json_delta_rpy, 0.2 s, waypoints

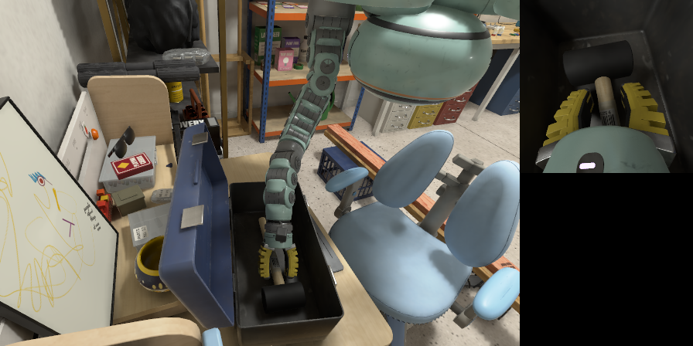R 132 518 40, -32 62 -71, 84 53 8, 40. Camera 41 879 649, 31 -71 -63, -90 -44 6

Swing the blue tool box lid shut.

{"arm": {"position": {"x": 0.2, "y": -8.6, "z": 33.0}, "rotation": {"roll": -1.8, "pitch": -0.1, "yaw": -1.0}, "grip": 0.50}}
